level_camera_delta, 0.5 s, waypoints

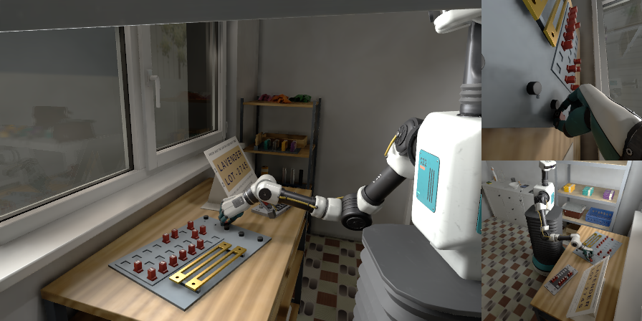R -47 522 1073, -33 80 50, -85 -1 -53, 4, tips 15 33 125, 16 61 126, 6 44 69, -9 40 61, -21 40 55. Base. Camera 544, 0 25 97, 100 -2 0

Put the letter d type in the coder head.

R508435505466525500496t500505499i501496499m500500500r500500501l500500500 B500500500
